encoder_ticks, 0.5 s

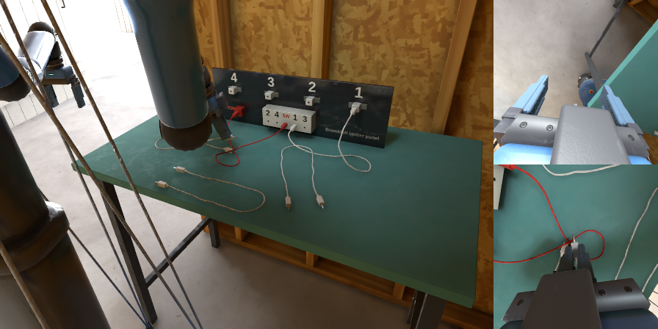R joints -18 7 95 -20 -104 93, 472 -164 81, 6 -33 -94, -98 -19 0, 11. L joints 22 27 78 0 -104 -22, 557 407 131, 0 0 -100, 0 -100 0, 94. Torso joints 804. Base. Camera -411 -448 546, 82 21 -53, 21 -98 -7
1840,2124,3132,1821,867,3102,11,2297,2355,2930,2048,859,1799,94,804,0,0,2048

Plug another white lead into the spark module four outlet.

2033,2126,3129,1921,1074,2434,0,2297,2355,2929,2048,860,1799,94,804,0,0,2048
